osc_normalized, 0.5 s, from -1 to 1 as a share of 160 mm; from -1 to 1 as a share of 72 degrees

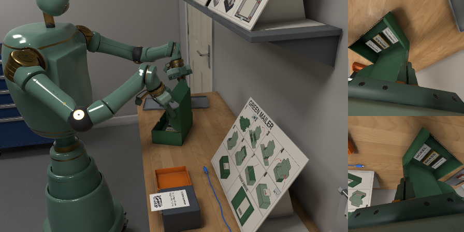R 579 -90 161, 35 27 -90, -64 76 -2, 2. L 593 158 162, 32 -31 -90, 73 69 2, 2. Base. Camera 859 -1252 735, -20 88 -44, 98 20 -5

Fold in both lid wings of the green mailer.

[-0.134, 0.136, -0.046, 0.033, -0.116, -0.435, 1.00, -0.152, -0.115, -0.050, -0.056, -0.104, 0.435, 1.00, 0.000, 0.000, 0.000]
